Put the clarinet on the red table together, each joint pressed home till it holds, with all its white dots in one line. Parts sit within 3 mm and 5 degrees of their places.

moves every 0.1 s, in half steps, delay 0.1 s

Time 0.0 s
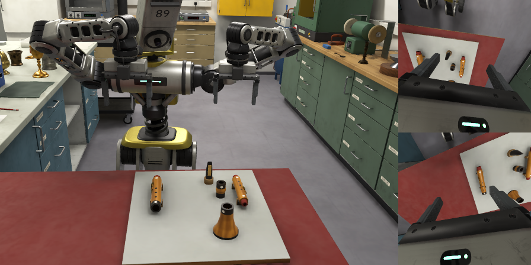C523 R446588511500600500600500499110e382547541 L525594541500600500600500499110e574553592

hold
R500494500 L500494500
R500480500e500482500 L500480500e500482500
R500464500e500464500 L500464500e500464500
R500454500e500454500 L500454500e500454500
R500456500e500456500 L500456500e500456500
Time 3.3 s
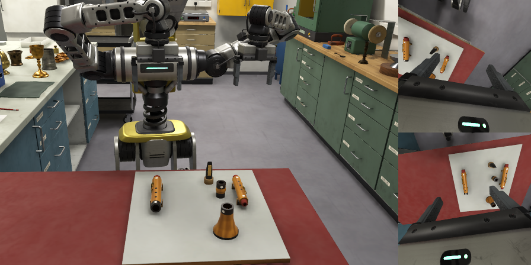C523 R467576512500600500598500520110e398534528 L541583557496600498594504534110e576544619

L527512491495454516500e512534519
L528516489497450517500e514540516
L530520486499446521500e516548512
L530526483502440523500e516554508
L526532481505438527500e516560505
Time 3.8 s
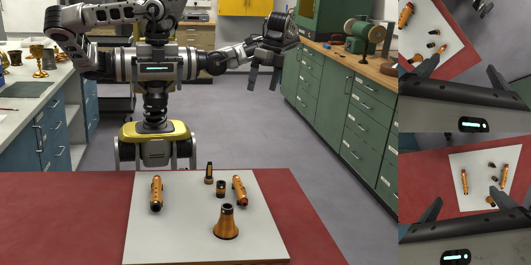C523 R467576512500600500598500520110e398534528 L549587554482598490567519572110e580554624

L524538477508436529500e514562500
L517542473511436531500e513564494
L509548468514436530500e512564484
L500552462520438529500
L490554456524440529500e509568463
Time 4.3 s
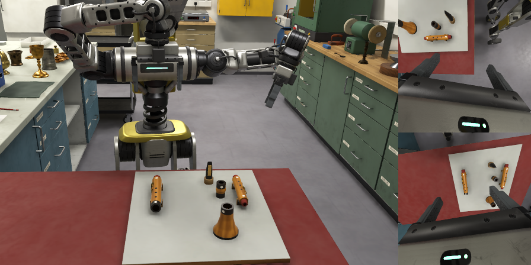C523 R467576512500600500598500520110e398534528 L553598546463592484509521597110e584571623

L481556452528444530500e506566454
L469556447532446528500e501558446
L458554443535450522500e497550434
L448552441537454516500e494538427
L442548442537456512500e489532424
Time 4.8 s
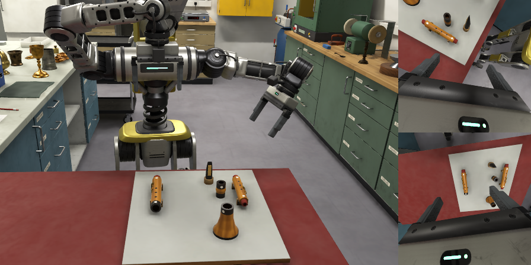C523 R467576512500600500598500520110e398534528 L545613532449585488459489591110e584588609

L437544446539458506500e485522422
L433542448538460500500e482510420
L434536451535462494500e479498421
L436532455532464487500e475490420
L443530459530464483500e473480424
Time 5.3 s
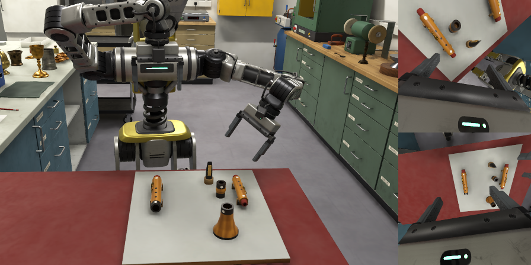C523 R467576512500600500598500520110e398535528 L528624518451587498430462561110e580592587

L451526462524464480500e471474430
L459522464520466475500e470470436
L465520469517468473500e466470438
L473516471513468473500e468462446
L481512474507470474500e470462455
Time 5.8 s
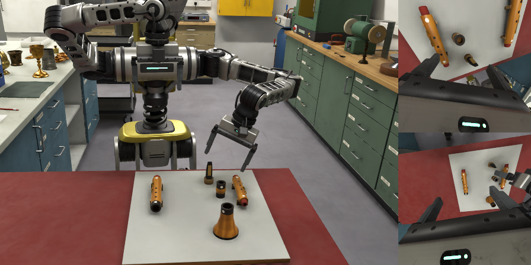C523 R467576512500600500598500520110e398534528 L516631509471595505409470528110e572585568

L490508475503472473500e473464464
Re500498500 L496506476501474477500e473466468
L499504478499476478500e477468476
L502500482497480482500e480470480
L502500485498484485500e482476484
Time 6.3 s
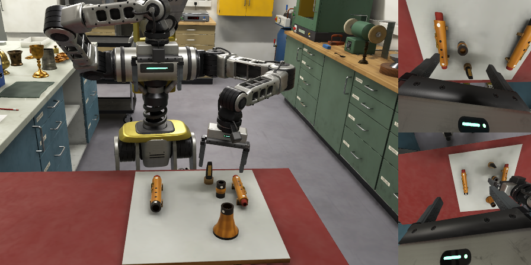C523 R467576512500600500598500520110e398534528 L514633502492600502400492504110e564576558

L503500488499488487500e486480489
L503498492498492492500
L502498497498496496500
hold
hold
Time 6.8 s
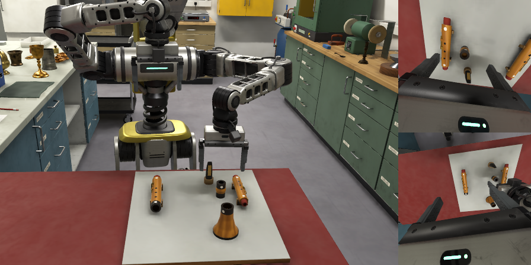C523 R467576512500600500598500520110e398534528 L515632500500600500400500496110e561571556

hold
L498506499500500500460
L498512499500500500460
L499522497501500498460
L499530497501500498484
L498538499
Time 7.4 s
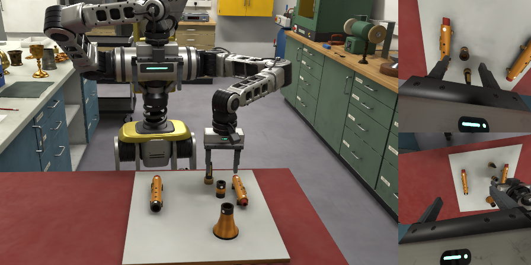C523 R467576512500600500598500520110e398534528 L515635500500600500400500495057e560573555

L498544499
L500542500
L501534498
L500524500
L500514500
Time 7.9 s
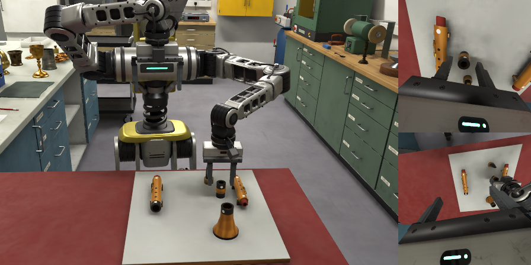C523 R467576512500600500598500520110e398534528 L515645499501600500400501496054e559577554

L500506500
hold
L500502500500500500460
L500500500500500500460
L500500500500500500460
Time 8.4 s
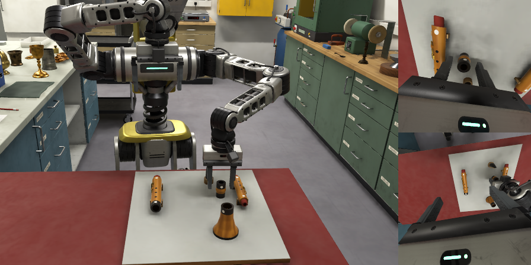C523 R467576512500600500598500520110e398534528 L515647499501600500400501496049e559578554

L500500500500500500490
L500500500500500500490
L500500500500500500490
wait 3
L500494500
L500490500
L500488500
L500490500
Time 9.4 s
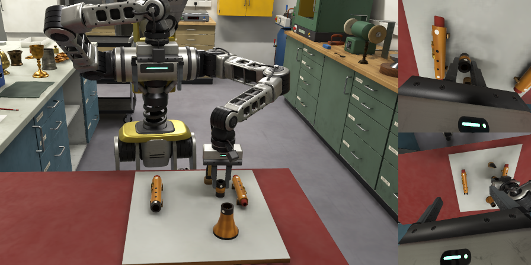C523 R467576512500600500598500520110e398534528 L515646499501600500400501496027e559578554

L500494500
hold
hold
R490500494 L497500501500510500500
R477500488 L493500503500522500500
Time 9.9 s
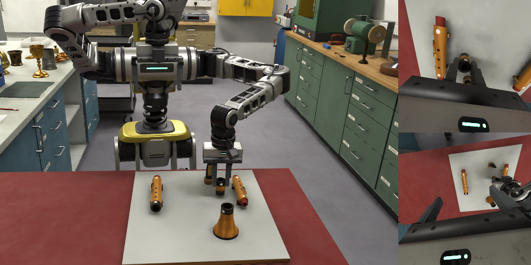C523 R467576512500600500598500520110e398534528 L515645499501600500400501496027e559577554

R457500478 L487500506500540500500
R441500470 L482500510500558500500
R434500465 L478500512500574500500
R436500467 L475500513502582501500
R451500473e464506505 L473500513502586501500
